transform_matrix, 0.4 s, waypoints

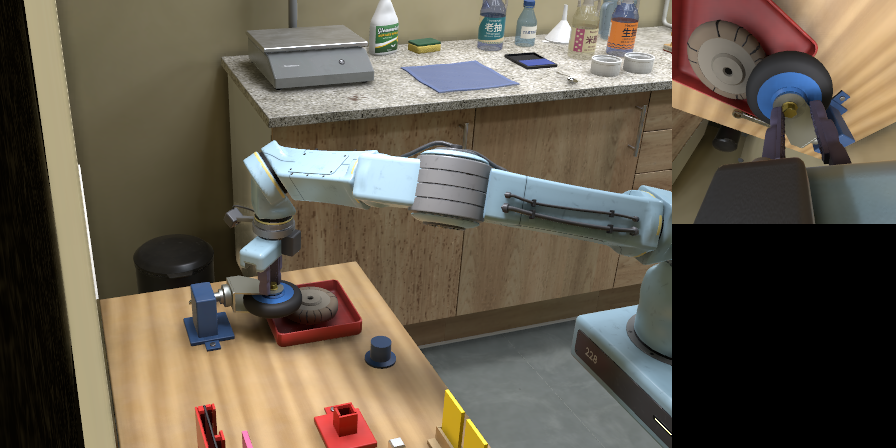R 627 -329 99, 1 -1 -100, 68 74 0, 27. Base. Camera 904 829 795, -28 -85 -45, -95 31 2
matrix: -0.736 0.677 0.013 0.627 0.677 0.736 -0.006 -0.329 -0.013 0.004 -1.000 0.099; gripper: 0.027
base: 0.000 0.000 0.000

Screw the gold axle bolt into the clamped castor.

matrix: -0.738 0.675 0.014 0.627 0.675 0.738 -0.004 -0.328 -0.013 0.006 -1.000 0.101; gripper: 0.042
